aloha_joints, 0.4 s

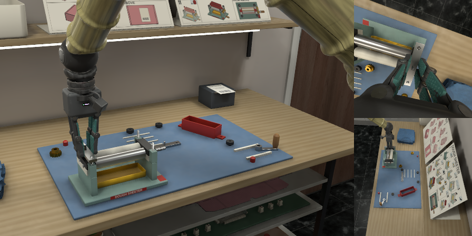R joints 130 8 -50 99 44 -50 3, 606 -682 138, 0 0 -100, 97 23 0, 20. Torso joints 601. Base. Camera 653 220 562, -28 -89 -37, -96 29 3
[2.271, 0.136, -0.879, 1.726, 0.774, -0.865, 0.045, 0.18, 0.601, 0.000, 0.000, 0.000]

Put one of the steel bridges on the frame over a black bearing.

[2.255, 0.139, -0.876, 1.727, 0.791, -0.856, 0.033, 0.10, 0.602, 0.000, 0.000, 0.000]
